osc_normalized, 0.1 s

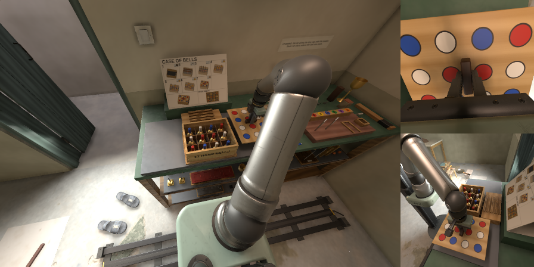R 508 -267 133, 0 0 -100, -100 0 0, 18. Camera 7 136 702, 62 -12 -77, -18 -98 0

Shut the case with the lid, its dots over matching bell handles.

[-0.009, 0.047, 0.068, 0.001, 0.000, -0.070, 0.99]
